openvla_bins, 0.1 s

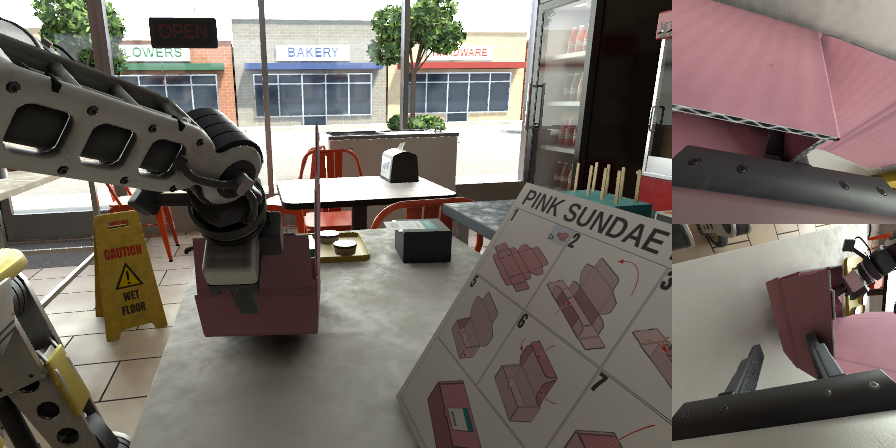R -100 65 539, -1 57 82, -4 -82 57, 57. L -91 118 870, 52 85 7, -3 -6 100, 3. Base. Camera 357, -2 -97 -25

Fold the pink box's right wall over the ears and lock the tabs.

127 136 141 128 128 128 138 128 129 127 139 128 127 0 128 128 128
